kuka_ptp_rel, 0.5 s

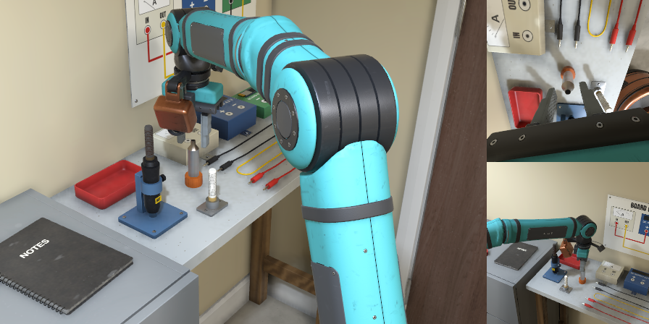R joints 46 22 81 0 76 -141, 628 -583 107, 0 0 -100, -100 -8 0, 40. Camera 83 458 723, 33 -80 -50, -92 -40 3

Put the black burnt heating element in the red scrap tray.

PTP_REL {A1 -3.31, A2 -10.73, A3 8.36, A4 -0.43, A5 -14.74, A6 -12.76}
